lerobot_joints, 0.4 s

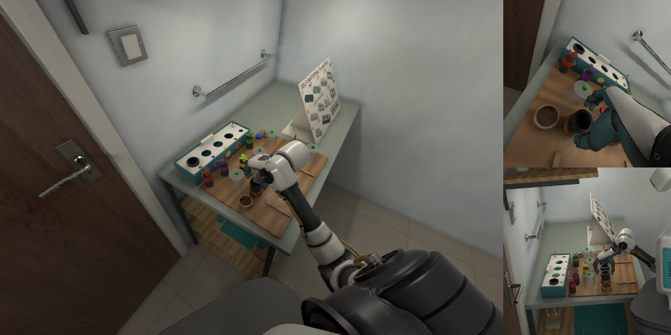R joints 8 22 124 27 -88 0, 455 -270 78, 3 0 -100, 97 25 3, 60, tips 15 9 124, 24 84 126, 7 84 125, -10 40 66, -21 39 60. Torso joints 324. Base. Head -28 45. Camera 87 -42 623, 59 -33 -74, -47 -88 2
{"j1.pos": 8.3, "j2.pos": 21.5, "j3.pos": 124.2, "j4.pos": 26.6, "j5.pos": -88.0, "j6.pos": 0.1, "grip.pos": 62, "thumb_x.pos": 14.7, "thumb_y.pos": 9.3, "thumb_z.pos": 124.4, "index_x.pos": 23.8, "index_y.pos": 84.2, "index_z.pos": 125.6, "middle_x.pos": 6.6, "middle_y.pos": 83.9, "middle_z.pos": 125.5, "ring_x.pos": -9.6, "ring_y.pos": 40.5, "ring_z.pos": 65.5, "little_x.pos": -21.1, "little_y.pos": 39.2, "little_z.pos": 59.8, "t1.pos": 324.4, "forward.pos": 0.0, "left.pos": 0.0, "turn_left.pos": 0.0, "pan.pos": -28.0, "tilt.pos": 45.1}

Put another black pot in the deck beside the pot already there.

{"j1.pos": 7.9, "j2.pos": 21.7, "j3.pos": 124.5, "j4.pos": 26.6, "j5.pos": -87.8, "j6.pos": 0.3, "grip.pos": 51, "thumb_x.pos": 14.7, "thumb_y.pos": 14.3, "thumb_z.pos": 124.4, "index_x.pos": 23.8, "index_y.pos": 78.5, "index_z.pos": 125.6, "middle_x.pos": 6.6, "middle_y.pos": 77.9, "middle_z.pos": 125.5, "ring_x.pos": -9.6, "ring_y.pos": 40.4, "ring_z.pos": 65.6, "little_x.pos": -20.9, "little_y.pos": 39.2, "little_z.pos": 59.8, "t1.pos": 324.4, "forward.pos": 0.1, "left.pos": 0.1, "turn_left.pos": 0.0, "pan.pos": -28.0, "tilt.pos": 45.1}
